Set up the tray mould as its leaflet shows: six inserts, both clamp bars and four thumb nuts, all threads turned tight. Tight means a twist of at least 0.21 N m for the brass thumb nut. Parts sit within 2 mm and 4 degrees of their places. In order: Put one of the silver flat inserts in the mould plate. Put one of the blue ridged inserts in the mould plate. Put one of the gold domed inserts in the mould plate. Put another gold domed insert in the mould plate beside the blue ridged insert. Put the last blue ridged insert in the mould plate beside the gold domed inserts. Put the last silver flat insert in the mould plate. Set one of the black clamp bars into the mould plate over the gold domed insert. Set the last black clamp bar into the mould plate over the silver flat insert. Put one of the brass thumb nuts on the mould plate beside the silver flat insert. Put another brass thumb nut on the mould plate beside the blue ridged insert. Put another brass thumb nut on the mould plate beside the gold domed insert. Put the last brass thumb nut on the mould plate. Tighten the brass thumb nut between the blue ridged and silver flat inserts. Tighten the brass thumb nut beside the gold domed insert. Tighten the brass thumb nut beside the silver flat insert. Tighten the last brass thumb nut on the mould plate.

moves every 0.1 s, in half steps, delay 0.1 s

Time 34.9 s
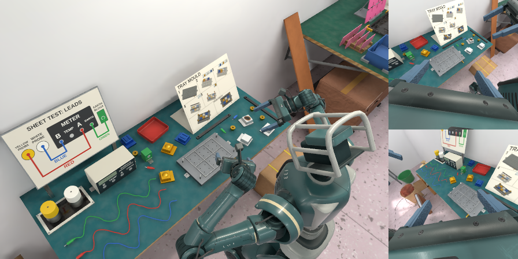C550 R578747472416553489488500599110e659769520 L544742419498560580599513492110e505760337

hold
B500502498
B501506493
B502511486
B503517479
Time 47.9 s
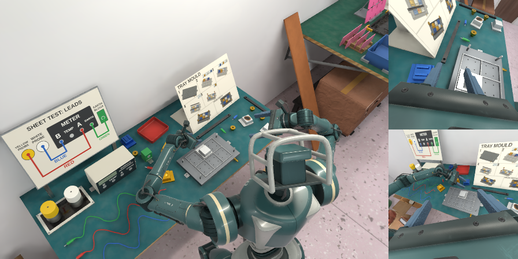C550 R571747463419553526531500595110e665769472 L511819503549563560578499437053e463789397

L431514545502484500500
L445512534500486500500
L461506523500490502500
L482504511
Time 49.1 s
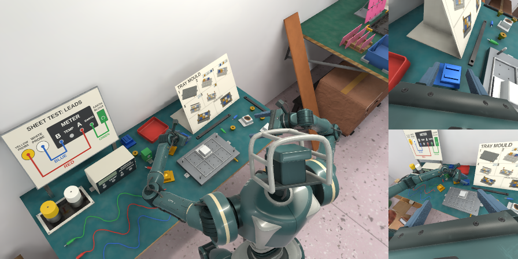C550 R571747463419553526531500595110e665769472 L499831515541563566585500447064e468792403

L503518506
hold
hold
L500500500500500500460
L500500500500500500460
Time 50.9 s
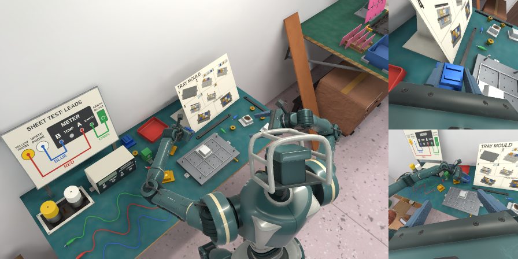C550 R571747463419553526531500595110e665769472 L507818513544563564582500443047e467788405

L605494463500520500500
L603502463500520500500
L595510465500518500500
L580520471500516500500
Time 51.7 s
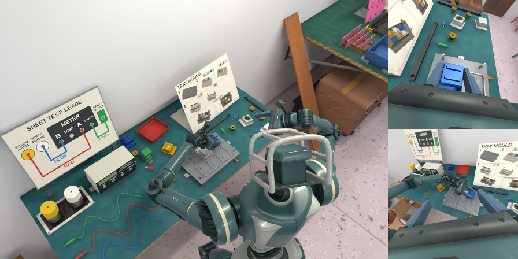C550 R571747464419553526531500595110e665769472 L540822502557563553568500427047e472793407

hold
hold
hold
L500506500
L500514502500498500500
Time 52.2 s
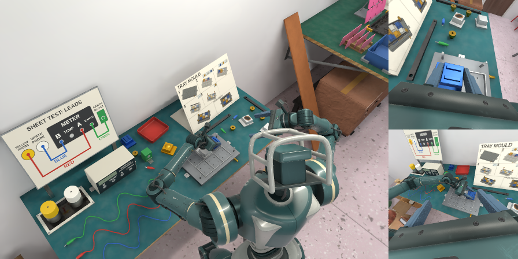C550 R571747463419553526531500595110e665769472 L540823502557563553568500427047e472793407

L502516502
L502514500
L500512498
L500512498
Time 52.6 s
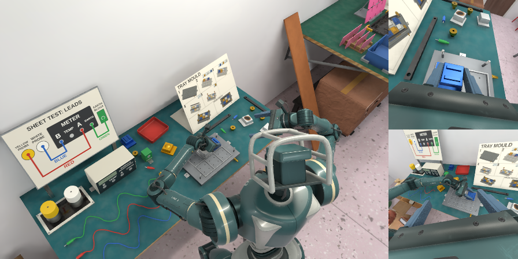C550 R571747464419553526531500595110e665769472 L540827502556563553569500427047e473795407

L500510500
L500508500
L500504500
L500504500
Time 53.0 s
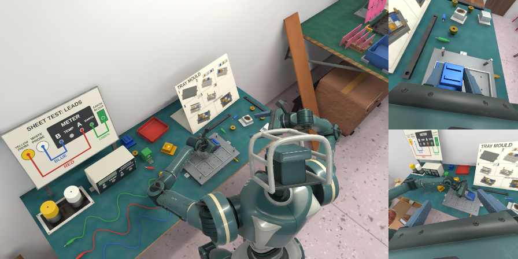C550 R571747463419553526531500595110e665769472 L540829502556563553569500427047e473795407

hold
hold
L500500500
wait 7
L500500500500500500510
L500500500500500500507
hold
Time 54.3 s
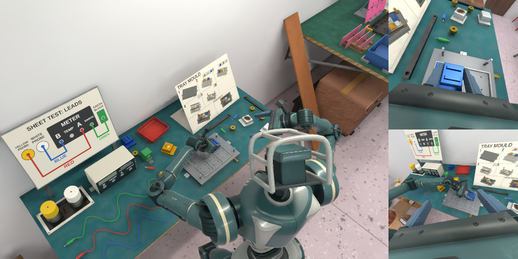C550 R571747463419553526531500595110e665769472 L540829502556563553569500427051e473796406

hold
L500496500
L500478500
L496458499
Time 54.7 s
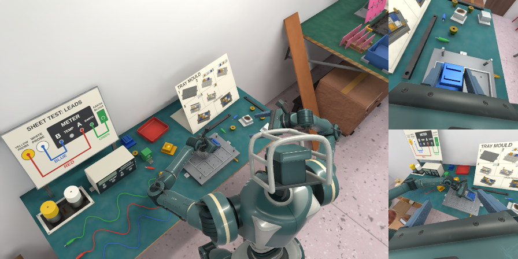C550 R571747463419553526531500595110e665769472 L540828502556563553569500427054e473795407

L484446491498502500500
L469448477498506502500
L444466457497514505500
L422486441495518505500
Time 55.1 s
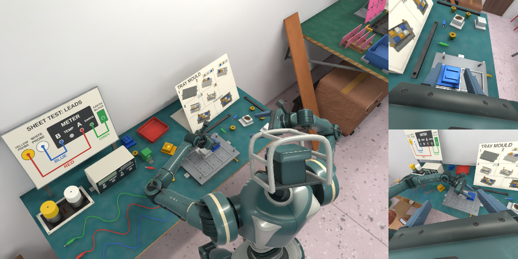C550 R571747463419553526531500595110e665769472 L537818500557564552567500426054e469791406

L413494434495518505500
L415500434493520505500
L415502436493520507500
L415504436495518507500
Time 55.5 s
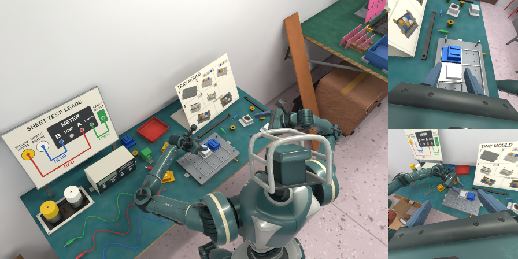C550 R571747463419553526531500595110e665769472 L520816487560568542557500418054e460787394

L418506437495518507500
L420508439495518507500
L420510441495518507500
L423510443497516507500
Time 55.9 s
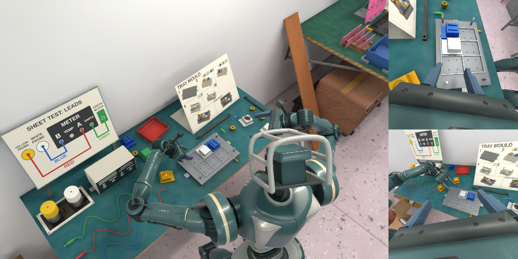C550 R571747463419553526531500595110e665769472 L502817473561572532546500411054e454784382

L425512444497516507500
L425514446495516507500
L426514448495516507500
L430512450497514505500
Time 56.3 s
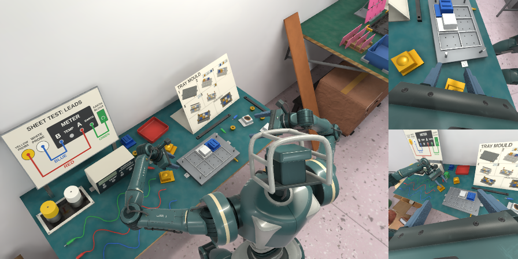C550 R571747463419553526531500595110e665769472 L486820461561576523535500406054e451781374

L442512458499512504500
L458508469499510504500
L479504483
hold
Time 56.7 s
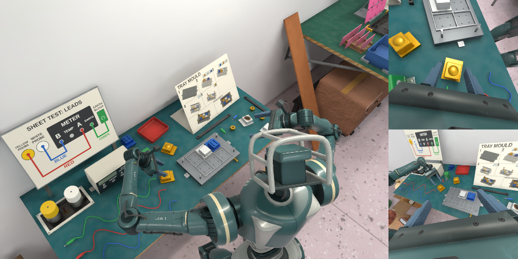C550 R571747463419553526531500595110e665769472 L474822452560578516526500403054e450778369

hold
L502504500500500500511
L508518501
L514532501
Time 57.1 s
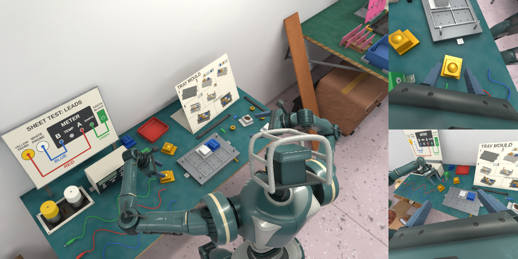C550 R571747463419553526531500595110e665769472 L473822452560579516525500403059e450778368

L519540503
L519540505498500502500
L515536503
L511530504500500500500
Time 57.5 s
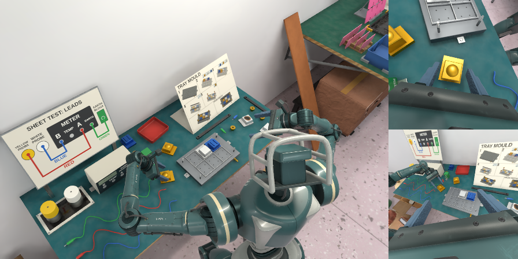C550 R571747463419553526531500595110e665769472 L476830452560579515525500403065e451781369

L506518501
hold
hold
L500500500500500500460
L500500500500500500460
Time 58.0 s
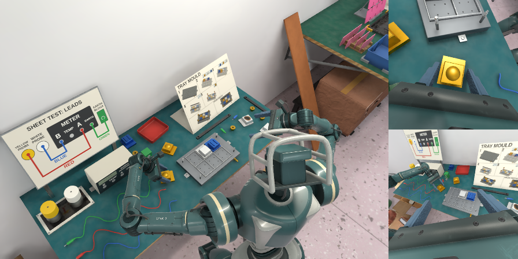C550 R571747463419553526531500595110e665769472 L478834453560579515525499403065e451783369

L500500500500500500460
L500500500500500500460
L500500500500500500460
L500500500500500500490
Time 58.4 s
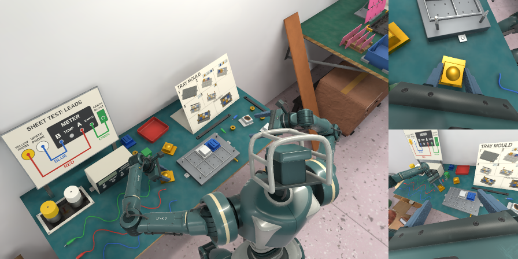C550 R571747463419553526531500595110e665769472 L478834453560579515525499403047e451783369

L500496500500500500490
L500478500500500500490
L500458500
L505442503502494500500
L509438506500488500500
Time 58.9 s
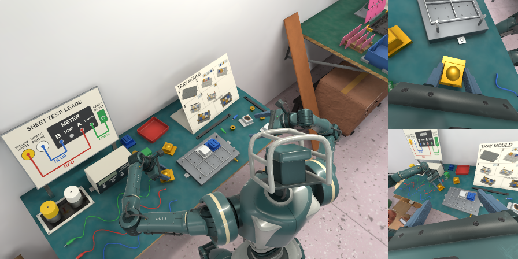C550 R571747464419553526531500595110e665769472 L478830453559579515525499403047e451781369

L515446514500476500500
L522462518500468500500
L524476520502464500500
L524484520502462500500
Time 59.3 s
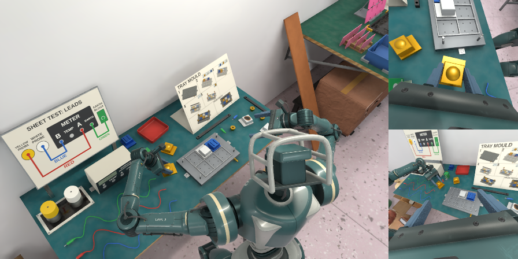C550 R571747463419553526531500595110e665769472 L481819455556579524540500408047e450778366

L524492520500460498500
L524494520500462498500
L524494520500462500500
L524496518500462500500e497490496
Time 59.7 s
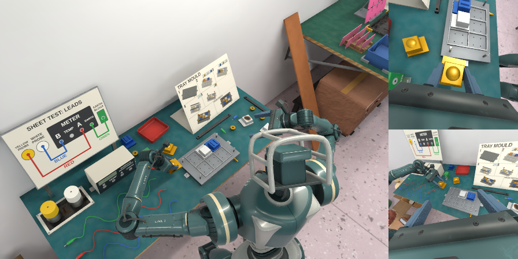C550 R571747463419553526531500595110e665769472 L486817460547579539564500423047e449776363

L522496518502462500500
L520494519502462500500
L522496518500462498500
L524496518500462498500
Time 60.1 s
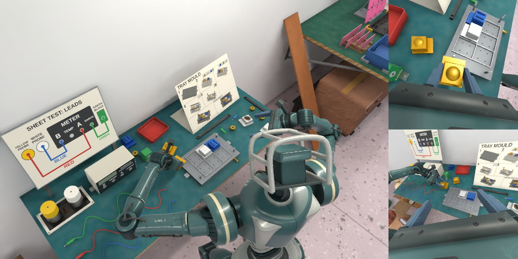C550 R571747463419553526531500595110e665769472 L490816464534579552583501444047e449775364

L524496518500462500500
L521496517500460500500
L519498517500460500500
L519500517500462500500
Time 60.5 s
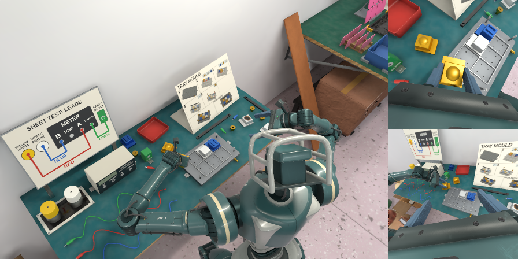C550 R571747463419553526531500595110e665769472 L495816468518579559595500470047e450778369

L521500517500462500500
L521498515500462500500
L521498515500462500500
L521500517500462500500
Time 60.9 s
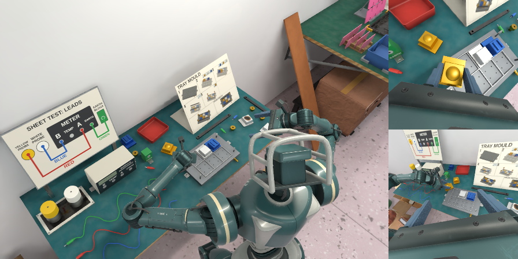C550 R571747463419553526531500595110e665769472 L499816471501579562600500498047e453784378

L521500517502462500500
L521500515502460500500
L519502513500460500500
L521504513500462500500e537512560
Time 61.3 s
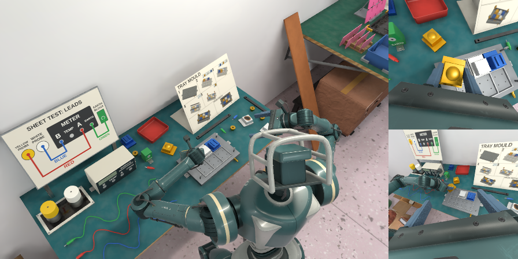C550 R571747463419553526531500595110e665769472 L504816474484578560596500526047e460789391

L521506513500462500500e536496563
L521506513500462500500e532482563
L521510513500462500500e533480561
L518516511500466500500e534482553
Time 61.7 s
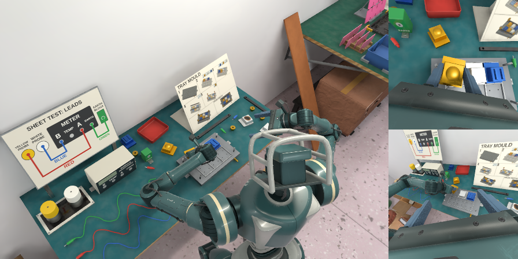C550 R571747463419553526531500595110e665769472 L508818477467578553585500553047e467789404

L514524508500476500500e524488534
L509530503500486500500e514490520
L504522501e506494509
Le500496502
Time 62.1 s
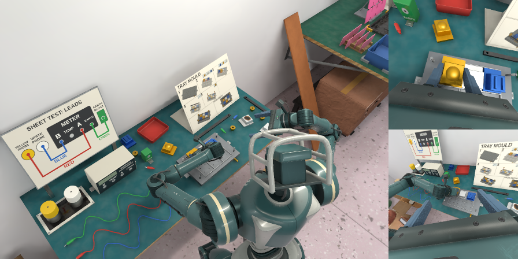C550 R571747464419553526531500595110e665769472 L511823479458578546574500568047e472787412

L500498500
hold
L500500498500498500500
L500506498
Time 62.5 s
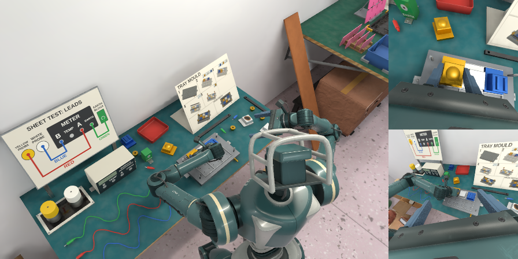C550 R571747463419553526531500595110e665769472 L512824479458578545573500568047e472786412

L500512498500498500500e498494502
L500514498e497488505
L500512500e499488504
L502512500e499490504
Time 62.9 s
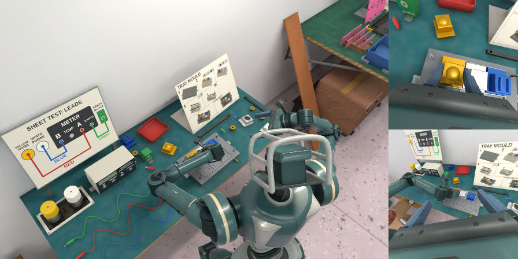C550 R571747463419553526531500595110e665769472 L511826479457578545572500569047e472785412

L502510500e499488504
L500510500e499490504
L500508498e498490502
L500506498e500494502
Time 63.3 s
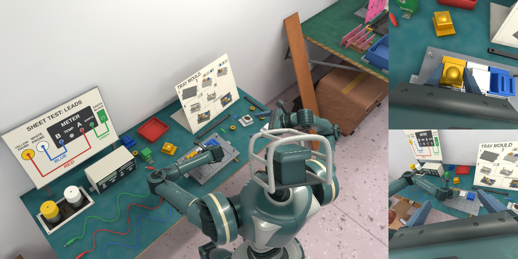C550 R571747463419553526531500595110e665769472 L512828479457578545572500569047e472783413

L500504498
L500504498498500500500
hold
L500500500500500500500
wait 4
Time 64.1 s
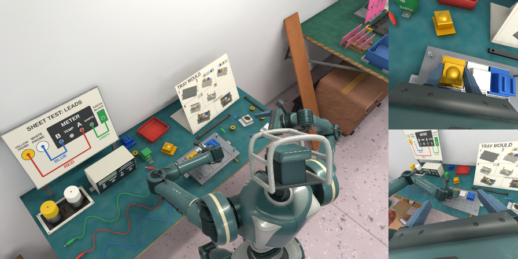C550 R571747463419553526531500595110e665769472 L512829479457578546572499569047e471782413

hold
hold
hold
L500498500500500500510
L500500500500500500507
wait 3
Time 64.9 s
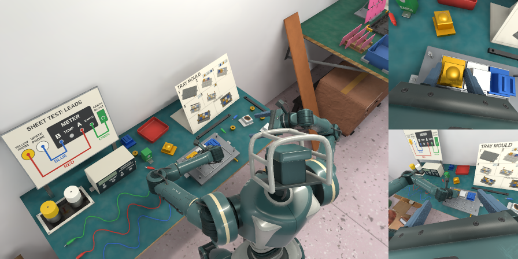C550 R571747463419553526531500595110e665769472 L512829479457578546572499569054e471782413

L500488500e499486504
L500468498e494462509
L491452504500496502500e494456511
L477446510503490504500e495460509
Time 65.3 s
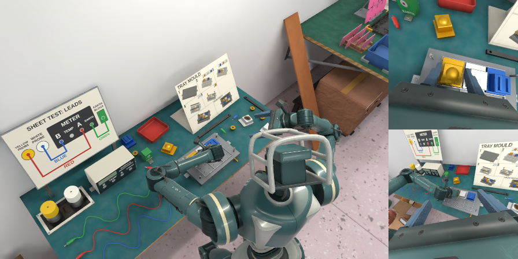C550 R571747463419553526531500595110e665769472 L512824479457578546572499569054e471779414

L457460522505482505500e495454509
L433482534508474509500e499466508
L420500541508468513500e506484509
L418508541508466513500e511482514
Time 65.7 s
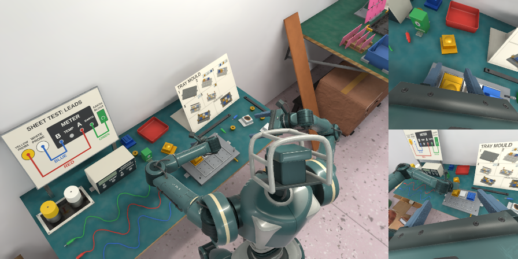C550 R571747463419553526531500595110e665769472 L501818484447574542561499579054e470770416

L420510541508468513500e515486518
L422510540507468515500
L433512532504472513500
L449512523504480509500e517504513
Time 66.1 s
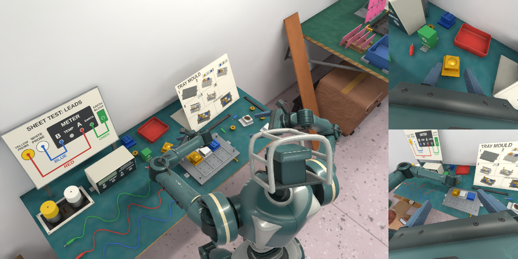C550 R571747463419553526531500595110e665769472 L484820493431566530540500592054e473768419

L470506514503490506500e510494510
hold
L500500502
hold
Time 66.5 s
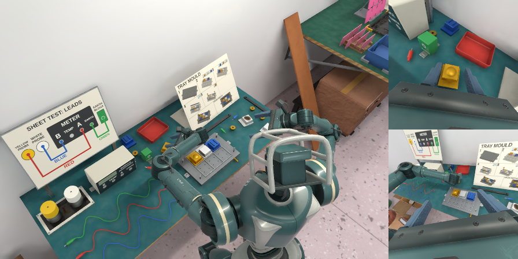C550 R571747463419553526531500595110e665769472 L478821495427563526533500594054e476768421

L500502500500500500500
hold
L498504500500500500511
L492518503
L485534507
L481544507
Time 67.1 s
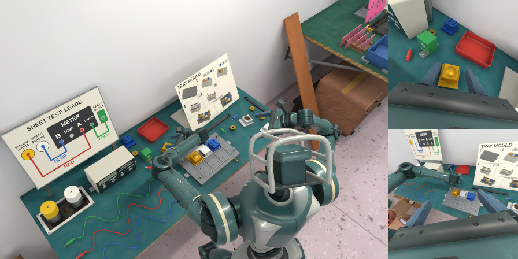C550 R571747463419553526531500595110e665769472 L478822496427563526534500594063e476769421

L483544507
L487538504
L489530504
L492518503
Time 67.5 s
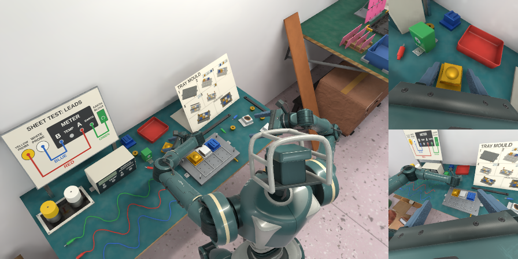C550 R571747463419553526531500595110e665769472 L474831497427563526533500594065e477773421

hold
hold
L502500500500500498460
L500500500500500498460
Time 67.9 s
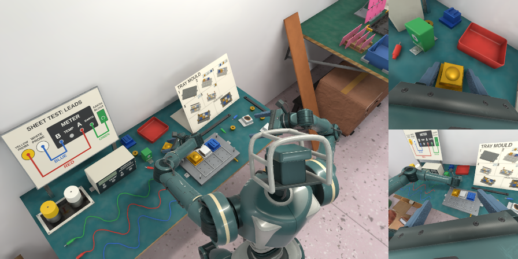C550 R571747463419553526531500595110e665769472 L473834497427563526534500594065e477775421

L500500500500500500460
L500498500500500500460
L500498500500500500460
L500498500500500500490
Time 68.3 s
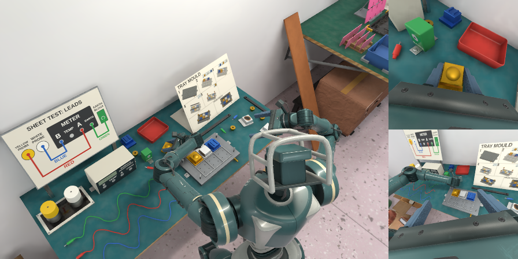C550 R571747463419553526531500595110e665769472 L473834497427563526533500594047e477774421

L500498500500500500490
L500486500500500500490
L500468500
L502450500
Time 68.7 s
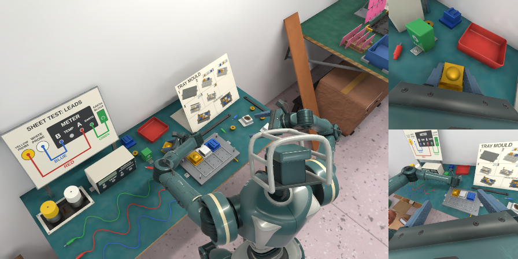C550 R571747464419553526531500595110e665769472 L473832497427563526534500594047e477774421

L506438497502502502500
L525440491500506500500
L550446485500510500500
L575460478500516500500
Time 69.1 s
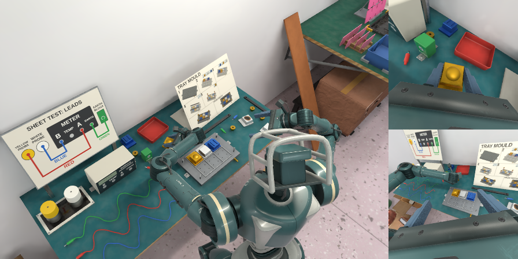C550 R571747463419553526531500595110e665769472 L477820496428563528537500593047e474769420

L591474474500520500500e508468511
L598486470500522500500e515466516
L602490470500522500500e524466522
L602496470498522500500e531470527
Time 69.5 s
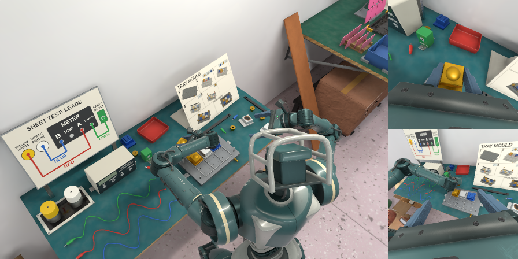C550 R571747464419553526531500595110e666769472 L496815491433563539550499587047e475763422

L602498470498522500500e537468528
L602500470500522500500e546472530
L600502470500522500500e548480530
L592512471500522500500e550482528
